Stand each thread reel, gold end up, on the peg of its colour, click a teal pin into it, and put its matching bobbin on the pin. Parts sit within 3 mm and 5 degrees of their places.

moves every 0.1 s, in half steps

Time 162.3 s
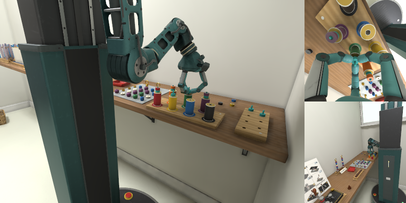C521 R537551409500600500402500521013t500485635i513507636m488507635e485517362

R500516498i487494491
R500518498i487494491
Ri487494491
R500510498i487494491
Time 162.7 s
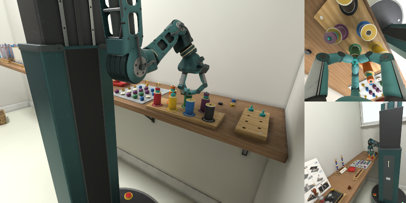C521 R537552409501600500402500521013t500485635i513507636m488507635e484517362

R500506498i487494491
R500502498i487494491
R500498498i487494491
R500494500i487494491
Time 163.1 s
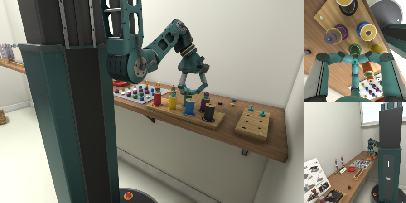C521 R537552409500600500402500521013t500485636i513507636m488507636e484517362

R500494500t500507495i488496492m509495493
Rt500506497i490497494m507496495
Ri490497494
Rt500506496i490497493
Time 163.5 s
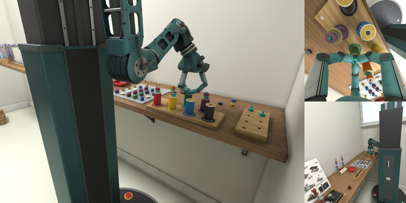C521 R537552409500600500402500521013t500485636i513507636m488507636e485517362

Ri490497493
Rt500505497i492498495m506497496
R500502500t500502499i497499499m502499499
R500506500t500499500i501500500m499500500
Rt500498500i501501500m499501500
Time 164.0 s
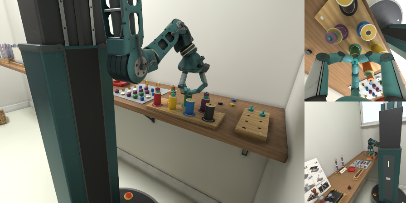C521 R537552409500600500402500521014t500484636i513508637m488507636e485517362

R500498500t500498500i502501500m498501500
R500484498t500497500i502501500m498501500
R504468498t500495500i504503500m495503500
R520460497t500496500
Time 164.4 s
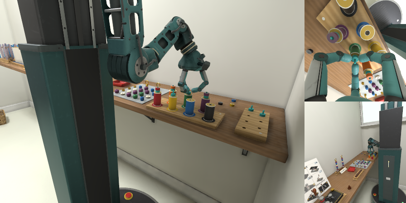C521 R538549409500600500402500521020t500480636i516509636m485509636e485517363

R542462495
R573476490500502500500
R597490486
R609498483500502500500
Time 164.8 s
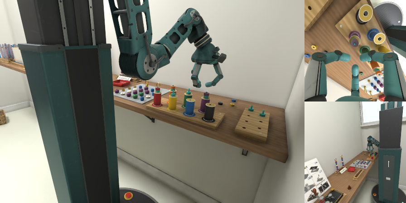C521 R552543407500600500402500522026t500478636i518511637m482510636e493516369

R611500483500504498500
R609502485
R609504485500502498500m499500500
R609512485500502498500
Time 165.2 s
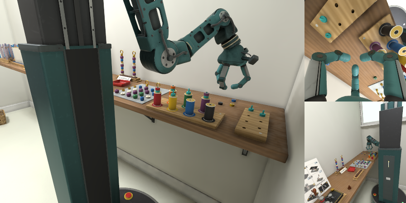C521 R575544403500600500403500523027t500478636i519511637m482511636e507512374

R607522485500504498500
R595540486
R577558489500502498500
R547568493
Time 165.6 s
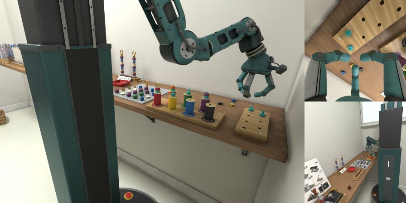C521 R596552400499600500403499525027t500478636i519511637m481511636e520505376

R520566497
R504554502
R500538502
R498520502
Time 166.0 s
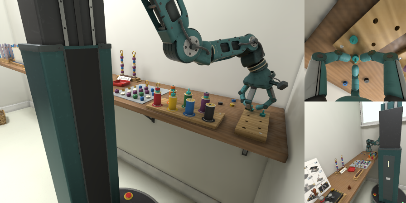C521 R598563400500600500403500526027t500478636i519511637m481511636e522505376

hold
hold
R500500500
Rt500503500i497499500m502499500
R500502500t500505500i496497500m504498500
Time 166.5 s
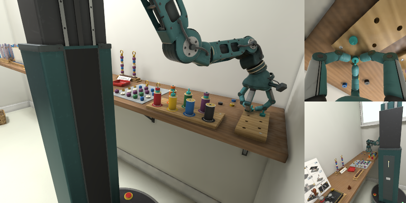C521 R598564400500600500403500526025t500479636i518510637m482510636e521505376

R498504498
R498504498t500504500i496497500m504498500
Rt500503500i496497500m504498500
Rt500503500i496497500m504498500
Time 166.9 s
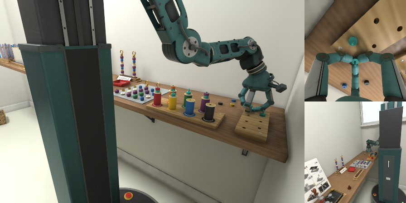C521 R598565400500600500403500526016t500484636i514508637m486508636e521505376

Rt500498500i500500499m504498500
Rt500501499i497498498m502499499
R500500502t500505497i493496495m506496495
R500486500t500509495i488493492m510494492
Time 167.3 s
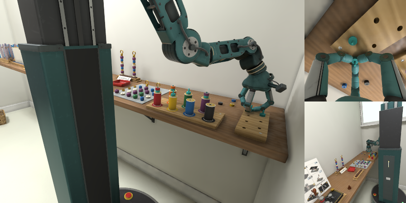C521 R598564400500600500403500526013t500484636i512507636m488507636e521505376

R500468500t500506496i491495494m508496494
R494448498500502500500
R484434497
R460428496t500506496i491494493
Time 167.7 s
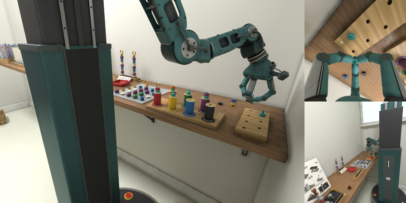C521 R597555399501600500404501527012t500485635i512507636m488507636e520506376

R434430492t500507496i490494492m509495493
R415446489500502502500t500508495i489493491m510494492
R401464486i488493491m511493492
R395482486500502502500
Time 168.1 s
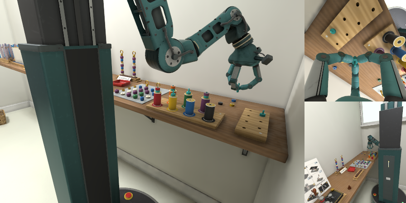C521 R580543397501600501404501527012t500485635i512507636m488507636e509511372

R393492485
R391500485
R391502485498502502500
R395502486
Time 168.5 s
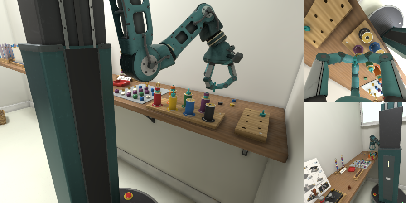C521 R554542394501600500404501529012t500485635i512507636m488507636e493516365

R399502488500502502500
R415510489
R434518492
R462522496t500506496i490493493m509494493
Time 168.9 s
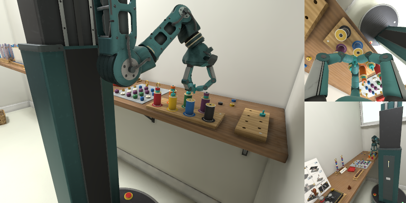C521 R537544392501600500404501529012t500485635i512507636m488507636e480518356

R486522499t500505497i492495494m507495494
R498516500i492495494
R500510500i492494494
R500506500i492494494
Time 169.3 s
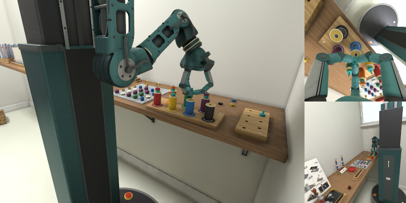C521 R537547392500600500404500529012t500485636i512507636m488507636e478517354

hold
hold
hold
R500502500
R498506498
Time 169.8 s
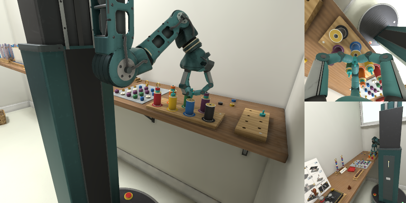C521 R536547392500600500404500529012t500485636i512507636m488507636e478517354

R496510498
R498512498
R500510500
R500510500
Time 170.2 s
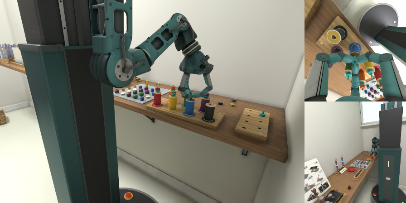C521 R536549391500600500404500529013t500485636i512507636m488507636e477517353

R500510500i492494493
R500512500i492494494
R500512500t500506496i490493493m508494494
R500514500t500508496i489492492m510494493
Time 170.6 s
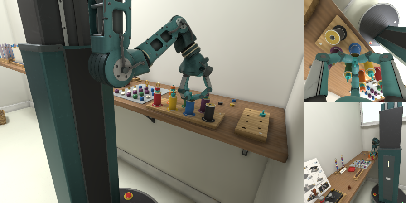C521 R536551392501600500404500529013t500484635i512507636m488507635e476517352

R500516500t500508495i488492491m511493492
R500518500i488491491m511493492
Ri488491491m511493492
R500512500i488491491m511493492
R500508500i488491491m511493492
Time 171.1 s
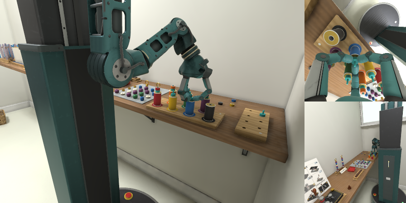C521 R536553392501600500404501529013t500484635i512507636m488507635e476517352

R500504498i488491491m511493492
R500500500i488491491m511493492
R500494500i488491491m511493492
Ri488491491m511493492
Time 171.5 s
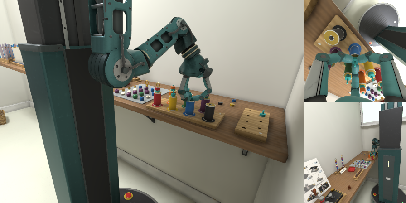C521 R536552392500600500404500529013t500484636i512507636m488507636e476517352

Rt500506497i492493494m507495495
R500498500i492493494m507495495
Ri492493494m507495495
Ri492493493m507495494
Ri492493493m507495494
Rt500503498i496496497m504497497
R500504500t500500499i499500500m501500500
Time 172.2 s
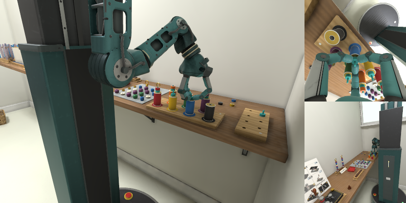C521 R536552392500600500404500529013t500484636i512507636m488507636e476517352

R500506500t500499500i501500500m499500500
Rt500498500i502501500m498501500
R500492498t500498500i502501500m498501500
R500478498t500497500i503502500m497502500
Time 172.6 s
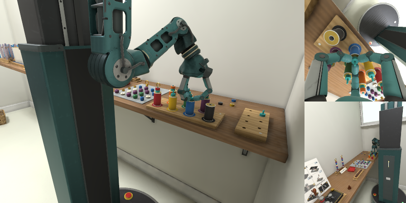C521 R536552391500600500404500529017t500482636i514508637m486508636e476517352

R510464501500504500500t500496500i505503500m495503500
R526458500500510500500
R550466497500516500500
R576484497500520500500
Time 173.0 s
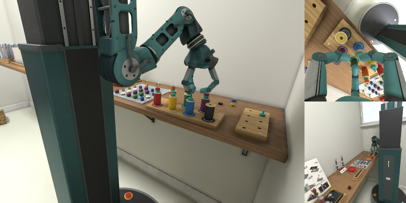C521 R540545391501600501406500534026t500479636i518511637m482510636e482518358

R596496496498524500500
R605498494498526500500
R605498494500528500500
R605500494500528500500
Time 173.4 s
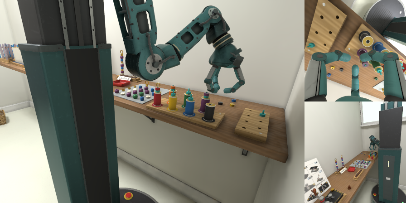C521 R563543390500600500415500553027t500478636i519511637m481511636e498515368

R603502494500526498500
R603504494500526498500
R603510494500528498500
R603518494498528498500
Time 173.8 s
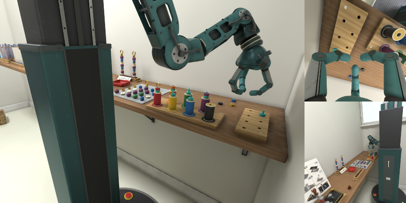C521 R585545389499600500427499568027t500478636i519511637m481511636e516508374

R592534496498526498500
R576552497500524498500
R552564497500520498500
R526564500500514496500
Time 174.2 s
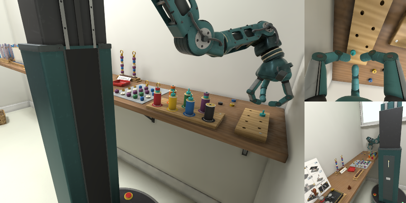C521 R602555388499600500440499580027t500478636i519511637m481511636e530499377

R506556500500508496500
R498542502
R498526502
R500512502500500500500
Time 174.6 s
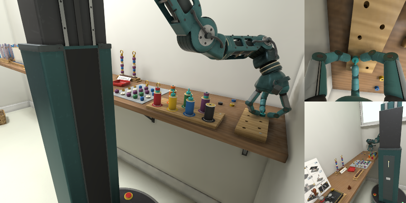C521 R602564388500600500443500582027t500478636i519511637m481511636e532498377

hold
hold
hold
R498502500t500506501i495497500m504498501
R500504502
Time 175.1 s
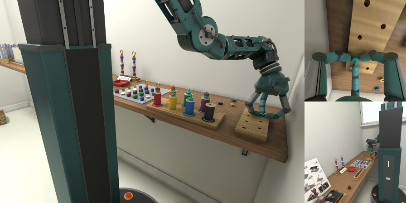C521 R603564388500600500443500583026t500479636i518511637m482511636e532497378

Rt500505500m504498500
Rt500504500i495497500m505497500
Rt500504500i495497500m505497500
Rt500499500i500500499m505497500
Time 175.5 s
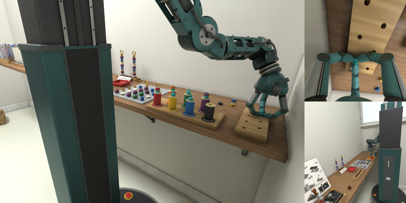C521 R603564388500600500443500582014t500485637i514508637m487508637e532497378

Rt500501498i497498497m503498497
R500500500t500505496i492495494m507496494
R500486500t500508495i489494493m508495493
R498466500500498500500t500507496
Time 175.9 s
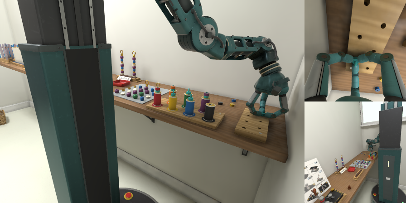C521 R603564388500600500443500582013t500485636i513508636m488507636e532497378

R492446500500488500500
R482432497500478500500
R458428493500470500500m508495494
R432432490500466500500t500507495i489493492m510494492
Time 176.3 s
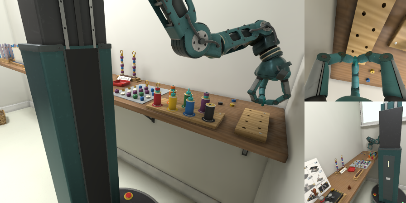C521 R600552388501600500435500576012t500486636i513507636m488507636e526502375

R411448487500462502500t500508494i488493491m511494491
R399464484500460502500i488492491
R393482483500462502500
R389494485500462502500
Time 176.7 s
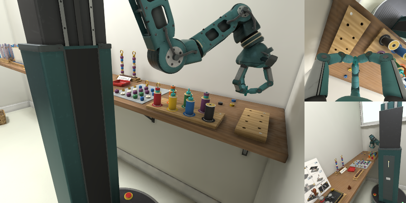C521 R578542385501600500415501552012t500486636i513507636m488507636e508512369

R391500485498462502500
R397502484498464502500
R413508487500468502500
R432516490502474502500
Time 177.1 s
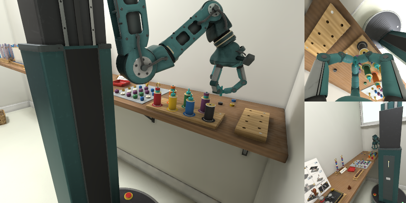C521 R556542381501600499404501528012t500486636i513507636m488507636e488517360

R460522496502484502500t500507496i490493493m510494493
R484522499500492502500t500505497i492494494m508495495
R498518500i492494494
R502510500i491494494m508495494
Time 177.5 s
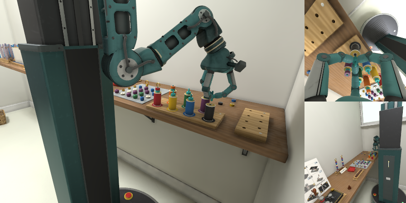C521 R551546381500600500402500520012t500486636i513507636m488507636e481518357

R500506500i491494494
hold
hold
hold
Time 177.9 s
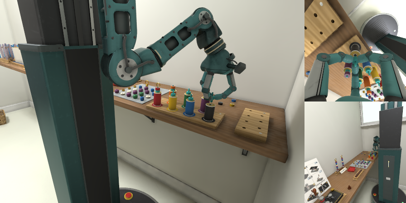C521 R551547381500600500402500521012t500486636i513507636m488507636e481518357

R502502500
R502506502i491494493
R500510502
R498510500i491494493
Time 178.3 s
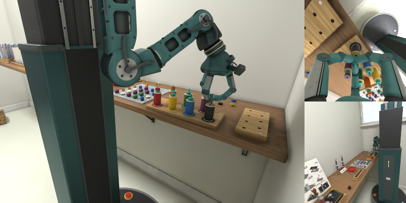C521 R551548381500600500402500521012t500486636i513507636m488507636e481518357

R498510500i491493493
R500510500i491493493
R502512500i491493493
R500512500i491493493
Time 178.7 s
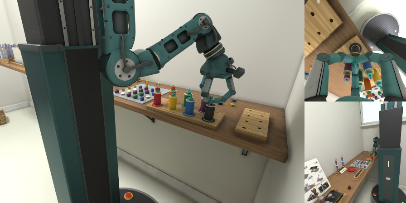C521 R551550381500600500402500521013t500486636i513508636m488507636e480518356

R500512500t500507496i490493492m509494493
R500514500t500508495i489492491m511493492
R500516498i487491490m512493491
R500518498500500500500i487491491
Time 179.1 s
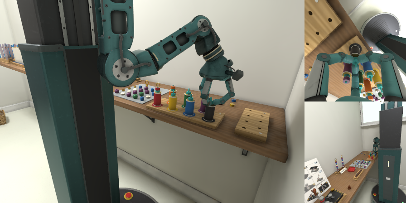C521 R551552381501600500402501521012t500486635i513507635m488507636e479517356

R502516498i487491491
Ri488491492m511493492
R500506500i488491492
R500502500i488491492
R500498500i488491492
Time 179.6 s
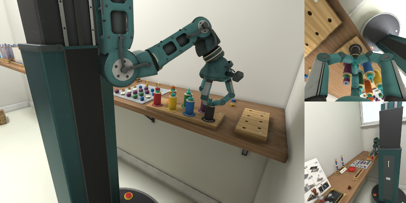C521 R551553381500600500402500521011t500486635i513507635m488507635e479518356

R500494500i488491492
R500492500t500506497i490492493m509494494
Rt500505497i492493494m508495494
Ri492493494
